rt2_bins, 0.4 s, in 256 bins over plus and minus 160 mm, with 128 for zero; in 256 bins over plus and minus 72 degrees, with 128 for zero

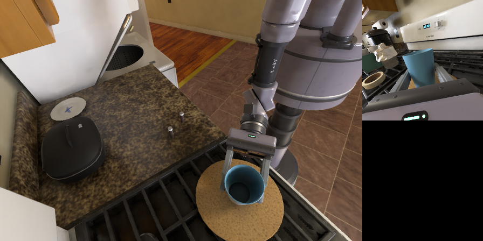R 133 622 104, -5 97 -22, 100 5 0, 68. Camera 147 815 529, 35 -59 -72, -90 -41 -10

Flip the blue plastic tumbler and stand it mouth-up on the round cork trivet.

0 129 125 116 128 128 128 104
